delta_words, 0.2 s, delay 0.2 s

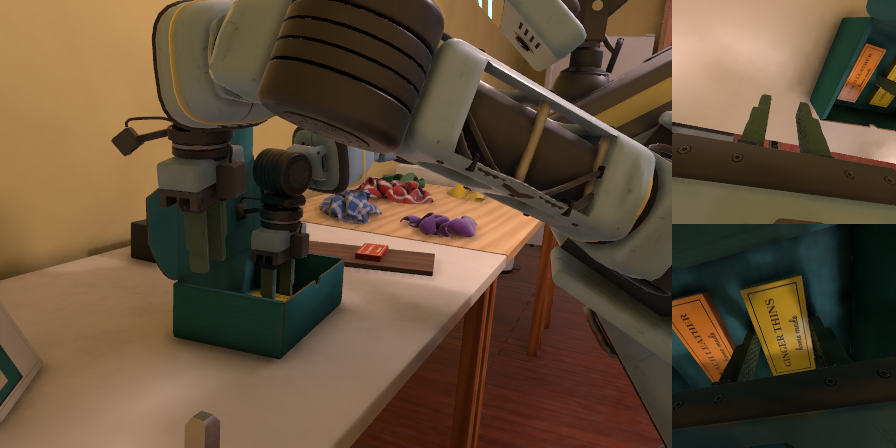R -75 336 958, 0 100 0, 33 0 94, 56. L -136 196 696, 5 99 12, 30 -13 95, 30. Base. Camera 1135, 1 21 98, 100 -6 0

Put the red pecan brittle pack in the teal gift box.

R up 53 away 1 open 14 L right 0 B500500500
